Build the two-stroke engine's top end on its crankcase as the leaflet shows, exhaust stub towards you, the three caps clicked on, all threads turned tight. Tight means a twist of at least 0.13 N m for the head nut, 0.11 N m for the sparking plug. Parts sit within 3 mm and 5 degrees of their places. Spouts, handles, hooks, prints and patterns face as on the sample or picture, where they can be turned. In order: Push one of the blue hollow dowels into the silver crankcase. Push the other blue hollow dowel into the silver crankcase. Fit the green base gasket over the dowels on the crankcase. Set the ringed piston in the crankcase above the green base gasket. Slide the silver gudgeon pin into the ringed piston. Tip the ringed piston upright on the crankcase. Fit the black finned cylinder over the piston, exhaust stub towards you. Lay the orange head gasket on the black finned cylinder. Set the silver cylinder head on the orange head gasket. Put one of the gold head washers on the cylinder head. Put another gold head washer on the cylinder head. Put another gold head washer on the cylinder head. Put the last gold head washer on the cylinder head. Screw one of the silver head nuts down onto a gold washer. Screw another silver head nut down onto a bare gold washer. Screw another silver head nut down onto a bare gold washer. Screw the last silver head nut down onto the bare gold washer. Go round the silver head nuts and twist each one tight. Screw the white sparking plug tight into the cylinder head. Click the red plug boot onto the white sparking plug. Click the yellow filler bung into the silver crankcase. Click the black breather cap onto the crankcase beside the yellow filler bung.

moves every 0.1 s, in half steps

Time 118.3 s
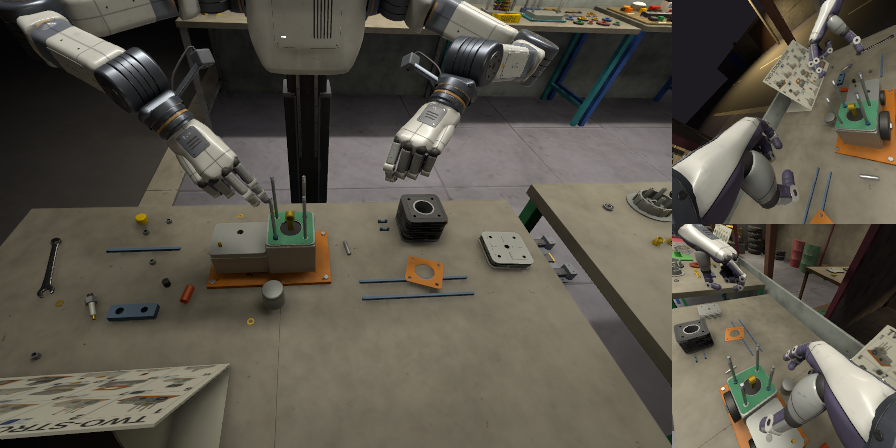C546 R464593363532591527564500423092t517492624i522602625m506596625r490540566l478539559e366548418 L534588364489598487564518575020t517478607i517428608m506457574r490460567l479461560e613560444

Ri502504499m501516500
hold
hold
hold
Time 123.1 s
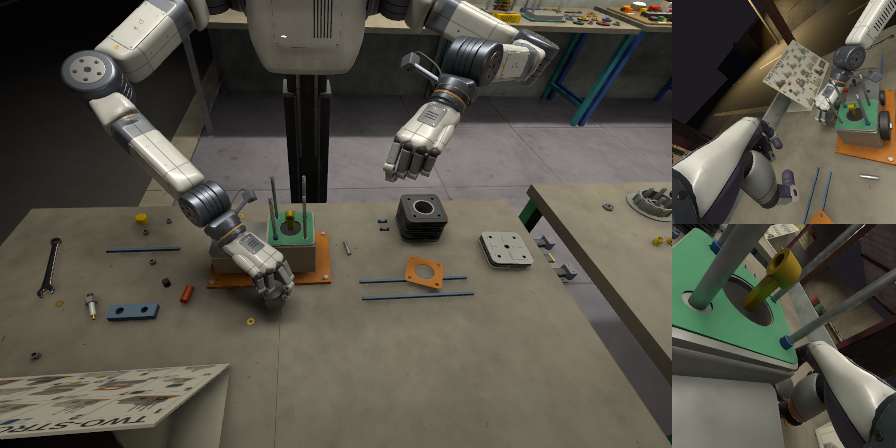C546 R475645340514595471589475461041t515518624i524573626m506574625r490540561l479540555e387571408 L534588364489598487564518575020t517478607i517428608m506457574r490460567l479461560e613560444

R500476500m500492498r500501497l500500498
R500448500500496500500
R498420500500488500500l500500498e479454494
R498402500500478500500r499501498e478458496
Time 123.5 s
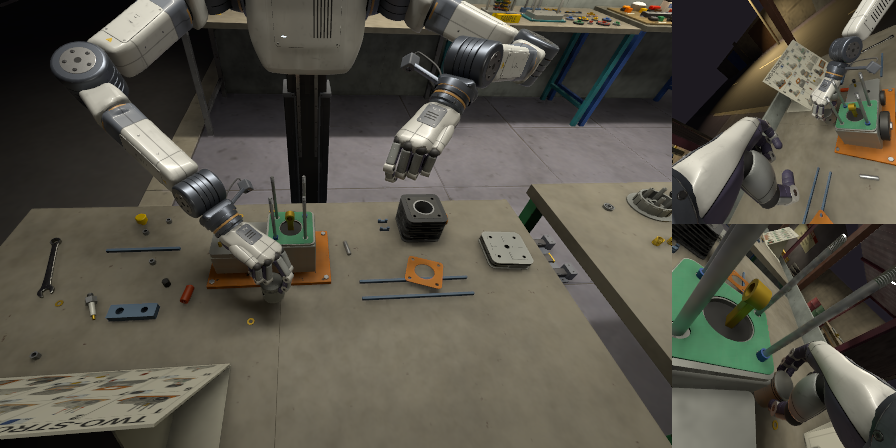C546 R474636340515595471590475464041t515518624i524573626m507574625r491541558l479540552e385566407 L534588364489598487564518575020t517478607i517428608m506457574r490460567l479461560e613560444

R500392498500470500500
R500390500500466500500
R500392500500468498500r500502499l500501499
R500390498500468498500
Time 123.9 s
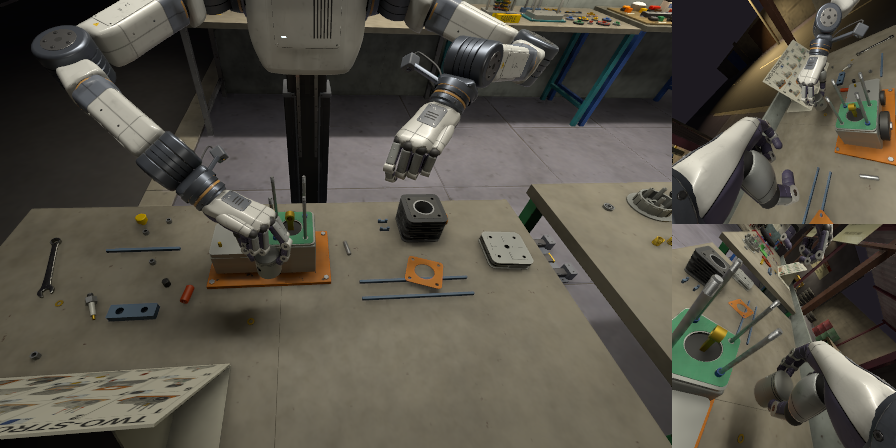C546 R474613340521594475596475485041t515518624i524573626m507574625r490542556l479541551e381560407 L534588364489598487564518575020t517478607i517428608m506457574r490460567l479461560e613560444

R500390498500468500500e507464485
R500390498500468500500e514460480
R501394504502468500500e515464483
R503400515502466500500e517466483
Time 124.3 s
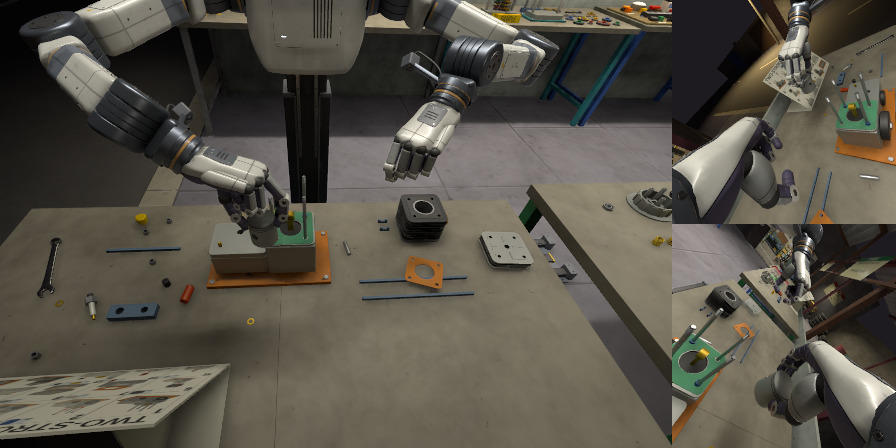C546 R474593340526594479597475505041t515518624i524573626m507574625r490543556l478541551e383553404 L534588364489598487564518575020t517478607i517428608m506457574r490460567l479461560e613560444

R509418540500464500500e510470488
R515440564500464500500e503480494
R521466585502464500500e493488503
R523488596502466500500
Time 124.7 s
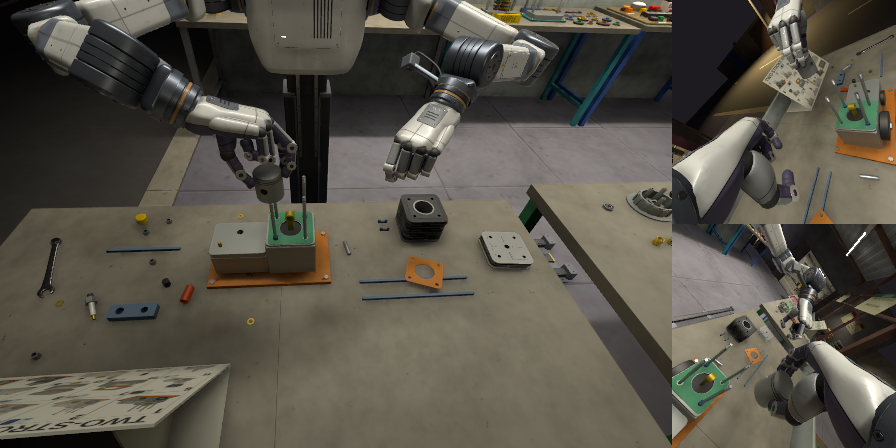C546 R478576353531594488591475533041t515518624i524573626m507574625r490543556l478541551e384548403 L534588364489598487564518575020t517478607i517428608m506457574r490460567l479461560e613560444

R521512593500466500500
R518532577500468500500
R512558545502474500500
R505576515502484500500
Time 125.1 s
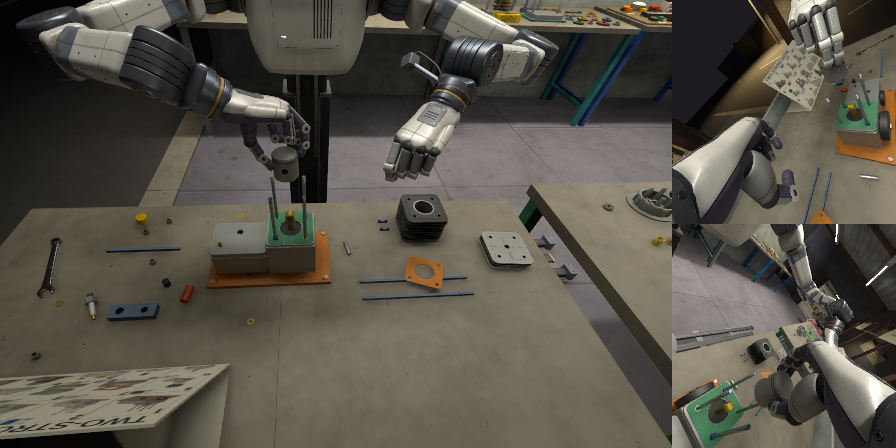C546 R481580368532594494582475551041t515518624i524573626m507574625r490543556l478541551e384552403 L534588364489598487564518575020t517478607i517428608m506457574r490460567l479461560e613560444

R500582500502492500500e508534503
R498574498e506526503
R500570500e503528507
R500566502e503528507
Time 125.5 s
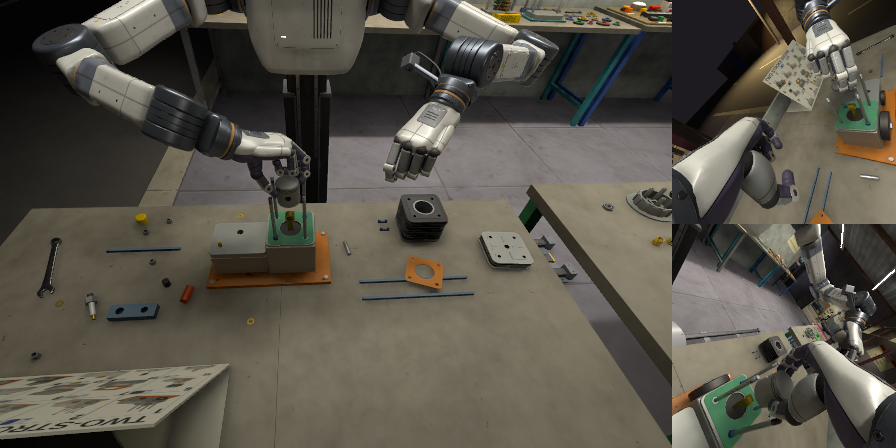C546 R481597369532595497579474555041t515518624i524573626m507574625r490543556l478541551e385559404 L534588364489598487564518575020t517478607i517428608m506457574r490460567l479461560e613560444

R500542500
hold
hold
hold
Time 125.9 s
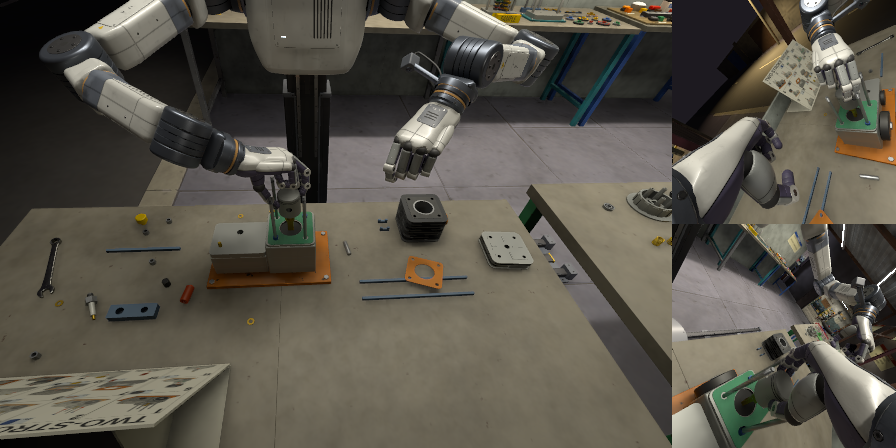C546 R482604369532595497580474555041t515518624i524573626m507574625r490543556l478541551e386561405 L534588364489598487564518575020t517478607i517428608m506457574r490460567l479461560e613560444

hold
hold
R498510500498504500500
R498522500498508500500
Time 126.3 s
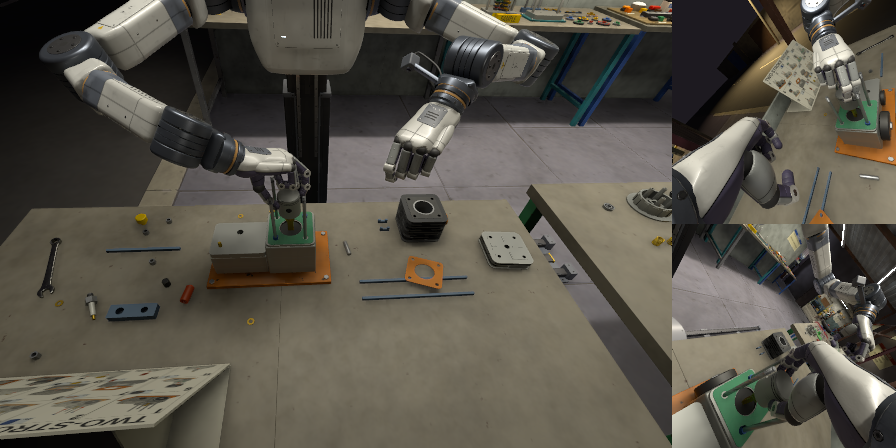C546 R482605369532595496580475554041t515518624i524573626m507574625r490543556l478541551e385562405 L534588364489598487564518575020t517478607i517428608m506457574r490460567l479461560e613560444

R498530502
R500530502
R500532500
R500530500
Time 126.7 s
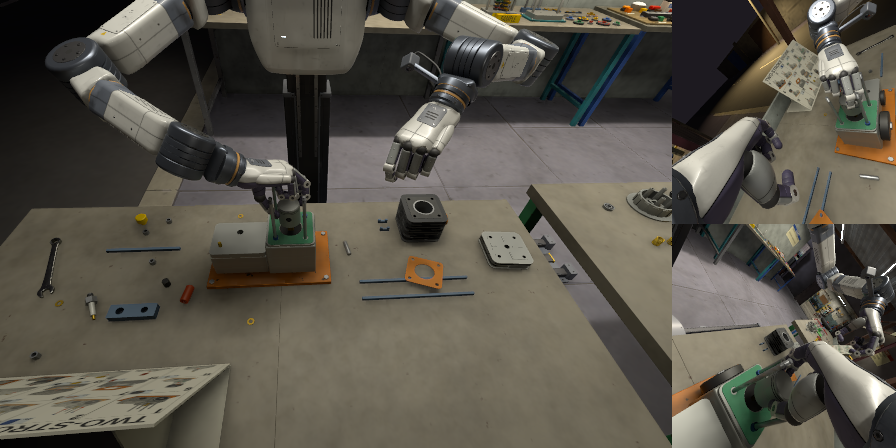C546 R481611369532594495581475552041t515518624i524573626m507574625r490543556l478541551e385565406 L534588364489598487564518575020t517478607i517428608m506457574r490460567l479461560e613560444

R500520500
hold
hold
hold
R500502500502498502500
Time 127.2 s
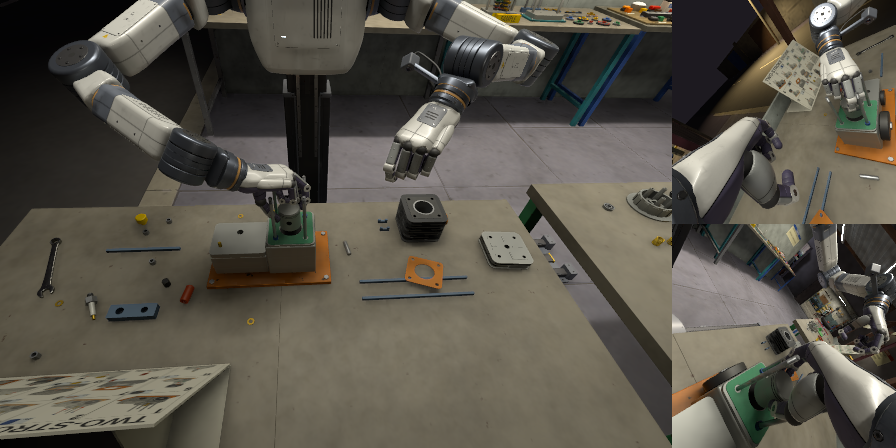C546 R481614369532594495581475552041t515518624i524573626m507574625r490543556l478541551e386566406 L534588364489598487564518575020t517478607i517428608m506457574r490460567l479461560e613560444

R500506500502496502500
hold
hold
hold
hold
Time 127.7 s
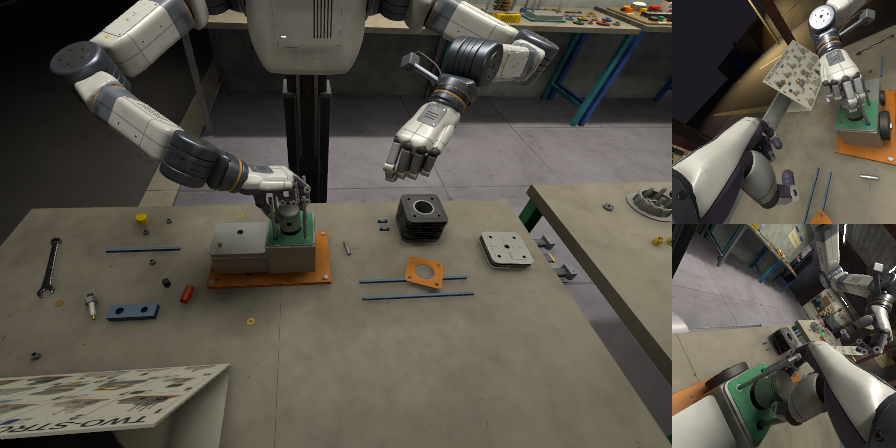C546 R481615369532595496581475554041t515518624i524573626m506574625r490543556l478541551e387566406 L534588364489598487564518575020t517478607i517428608m506457574r490460567l479461560e613560444

Rt500511498i500495499m499494498
Rt500504500i500498500m500498500
Rt500499500i500501500m500501500
Rt500497500i500504500m501503500
Rt500496500i500505500m500505500
Rt500496500i500506500m500506500r500498504l500500503
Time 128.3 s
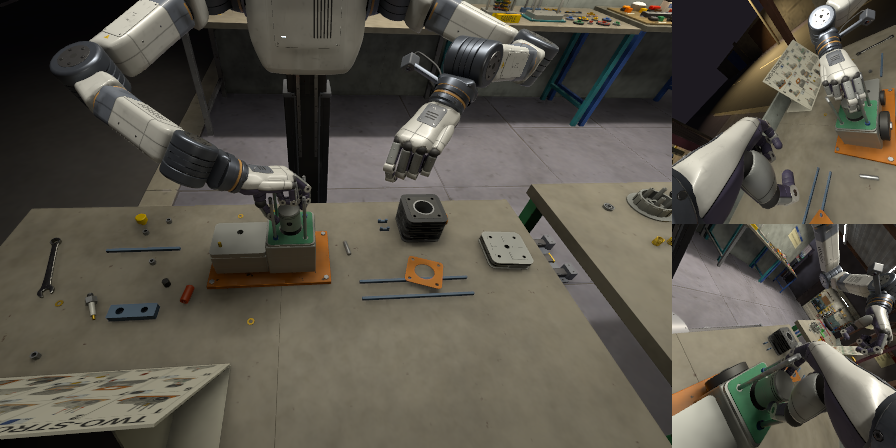C546 R481615369531595496581475554047t515514625i524575626m507577625r490543556l478541551e387566406 L534588364489598487564518575020t517478607i517428608m506457574r490460567l479461560e613560444

R502500500t500499500i499506500r500499503l500499503
Ri499506500m500502500r500498506l501498506
Rt500501500r500499504l500499503
Ri500506500r500500504l500500503
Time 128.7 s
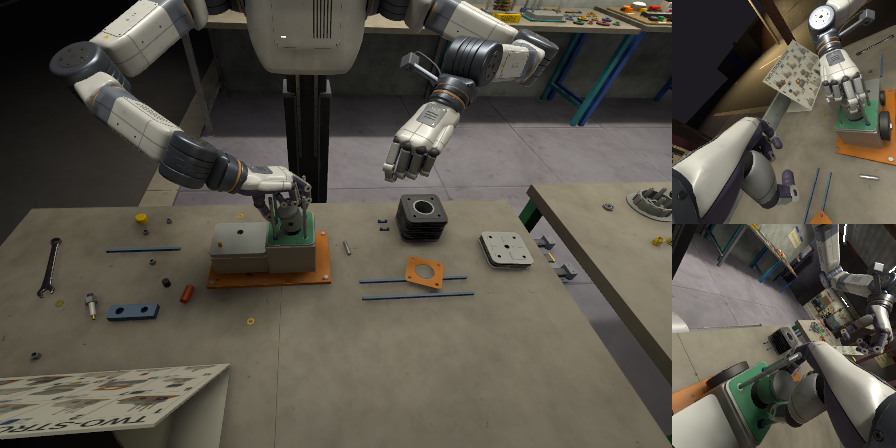C546 R481615369531595496581475554051t515513625i523577626m506581625r490541562l479539556e387566406 L534588364489598487564517575020t517478607i517428608m506457574r490460567l479461560e613560444

Rm500499500r500500502l500500502
Ri500507500r500500502
Rr500500502l500500502
R504492501i500507499r500500502 L500506502502502500500t500495500i500505500
R504454501i500507499r500499501l501500501 L491540506510512502500
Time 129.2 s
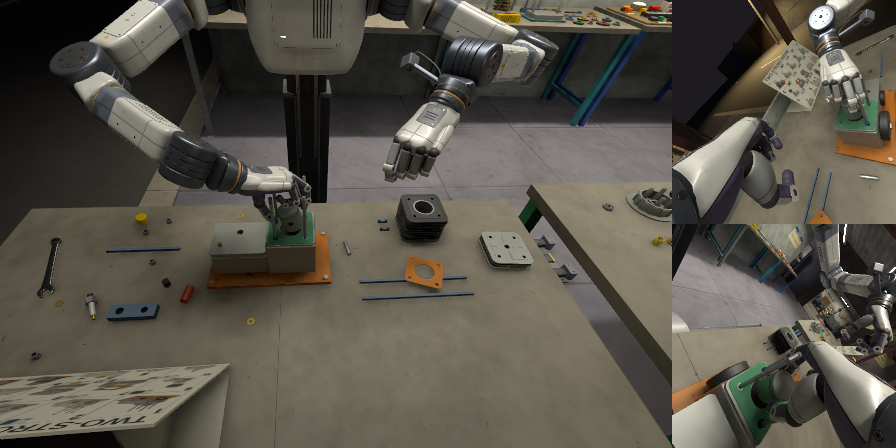C546 R481615368531595496581475554051t515513625i523578625m506580625r490541565l478540559e387566406 L534588364488599487564517575019t517477607i517430608m506457574r490460567l479461560e613560444

R506412503i500508499r500499501e490456490 L481576513518522503500i500505500
R506392503502504500500e488446490 L477594516521528506500i500502500
R504392503502510500500e485450495 L477596516523530506500t500499500
R502408502504522503500i501504501e479456502 L476598518524532504500t500501499i500503499r500500499
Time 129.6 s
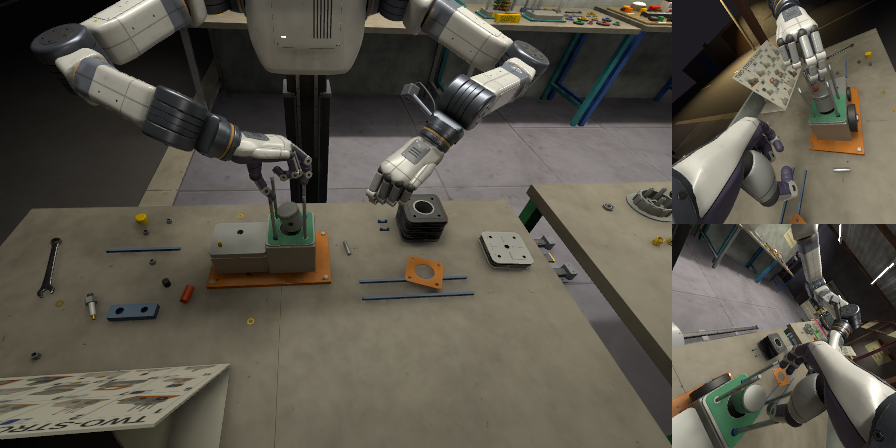C546 R481595369531595496582475551054t515513625i523584624m506580625r490540566l479540560e384557404 L529606367484599504577509563012t517473607i517434608m506457574r490460567l479461560e609567441

R492432499506532503500i500497501e469464513 L474598518524530504500t500496498i501507498m500500498r500500497l500500498
R473462493508536501500i500495501e459472523 L473596515522530504500t500499499i500502499m499500500r500500499l500501500
R457482490506536501500i500496500 L473598515524530504500t501500501i500498501m500500501r500500501l500500501
R447496488506536501500i500498500 L473598515524530504500r500500501
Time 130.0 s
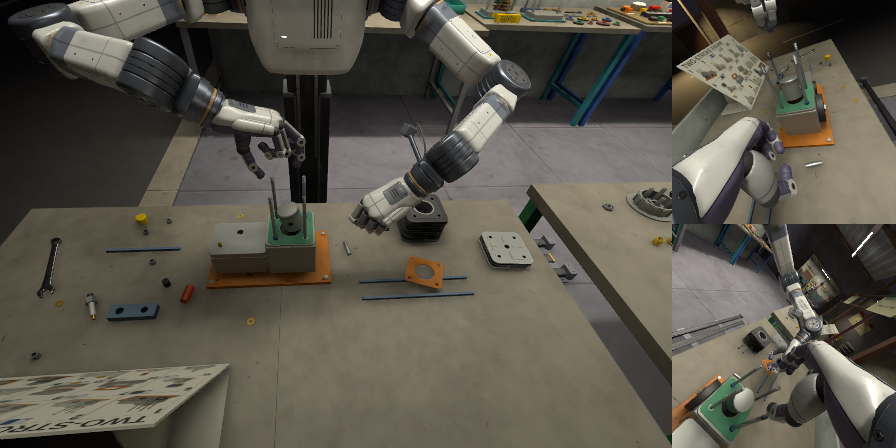C546 R477585367528596493593475528052t515513625i524581626m506580625r490540566l479540560e376551409 L524627372484596525589503546009t517471606i518437607m506457574r490460566l478461559e600576435

R444502485506536501500 L473598515522530504500
R442504485508536501500i500499500 L477596512518524503500
R442504485508536501500 L484590509512518502500
R442504485506536503500 L493554505506508501500
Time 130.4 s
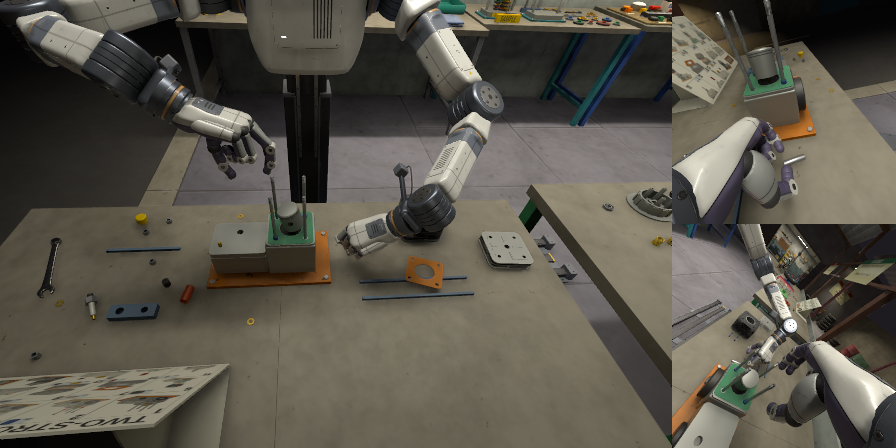C546 R464586364525596491597475501052t515513625i524580626m506580625r490540566l479540560e367549417 L519647375488591540596500529011t518472607i518435608m506457574r490460566l478461560e586585429

R442502485506536503500 L498520502
R441500487506536501500e466480540
R442502485506536501500
R442504485506536503500
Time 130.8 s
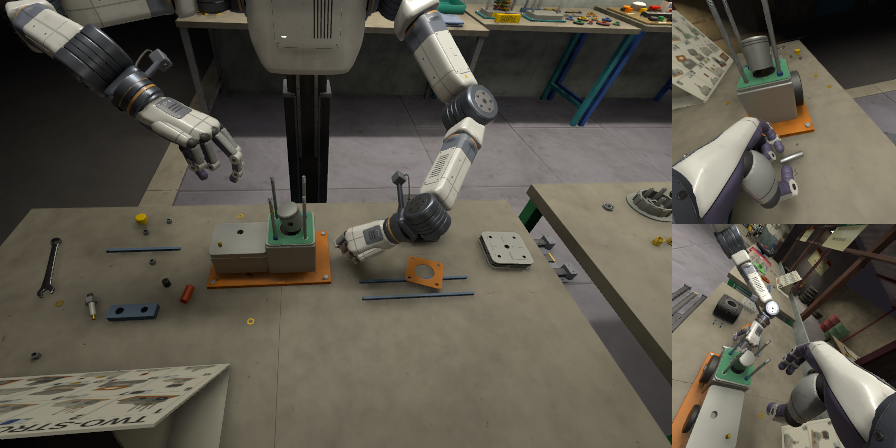C546 R452586361521597489594477474052t515513625i524580626m506580625r490540566l479540560e359545426 L518649375488591541596500528011t518472607i518435608m506457574r490460566l478461560e585586429

R442506485506536503500
R442504485506536503500
R442502485506536501500
R442502485506536501500
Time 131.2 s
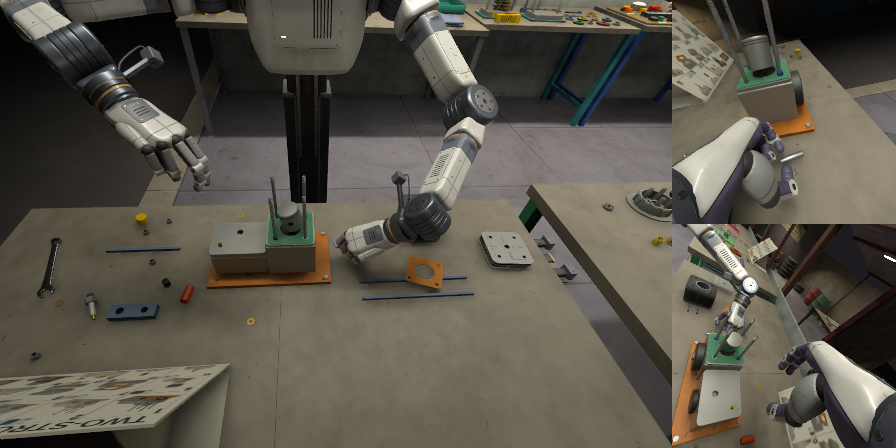C546 R439587358516598488584480449052t515513625i524580626m506580625r490540566l479540560e354544434 L519649375488591541596500528011t518472607i518435608m506457574r490460566l478461560e585586429

R446502486506534503500
R465502489504522503500
hold
hold
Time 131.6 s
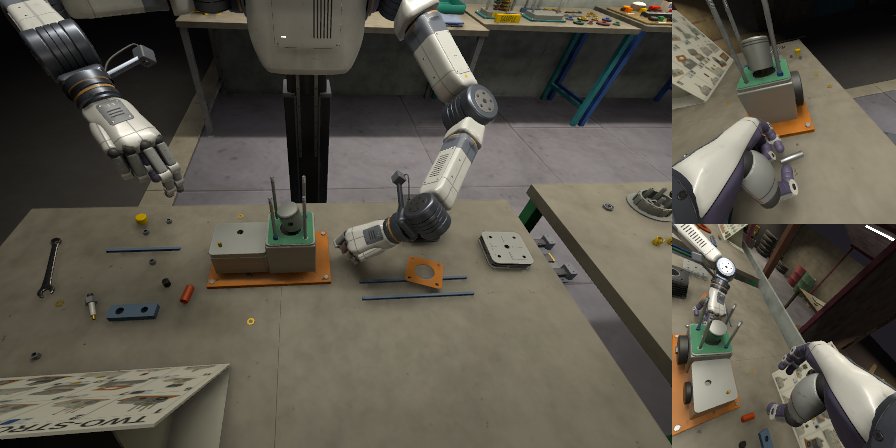C546 R431588356513598488575483436052t515513625i524580626m506580625r490540566l479540560e352543437 L518649375488591541596500528011t518472607i518435608m506457574r490460566l478461560e585586429

hold
hold
hold
R502500502
hold
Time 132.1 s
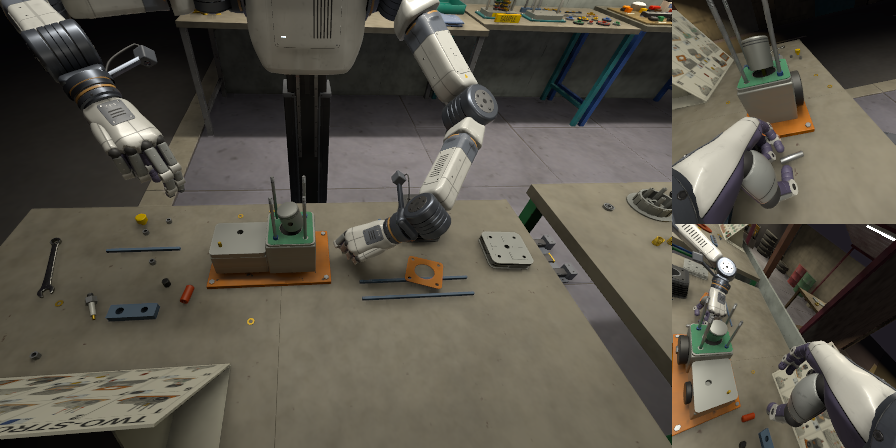C546 R432588356513598488575483436052t515513625i524580626m506580625r490540566l479540560e352543437 L519649375488591541596500528011t518472607i518435608m506457574r490460566l478461560e585586429

hold
hold
L490512498
L483522495500502500500
L484526497
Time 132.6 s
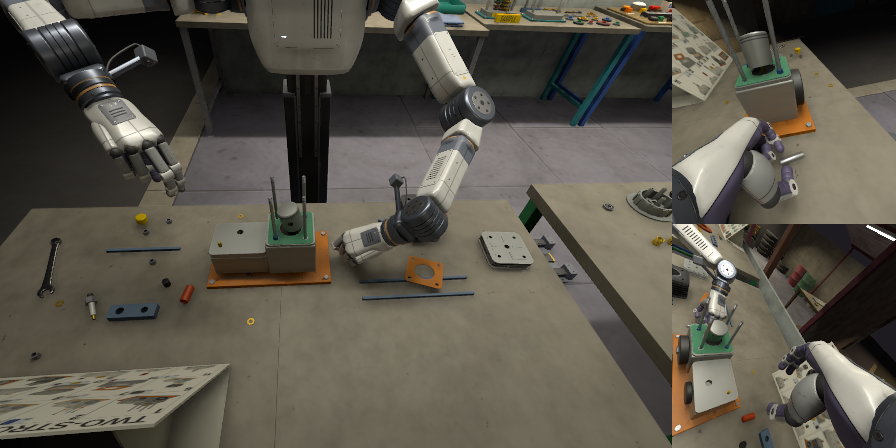C546 R432588356513598488575483436052t515513625i524580626m506580625r490540566l479540560e352543437 L517651375488591541596500528011t518472607i518435608m506457574r490460566l478461560e583587428

L490524498
L496522499
L500520500
hold
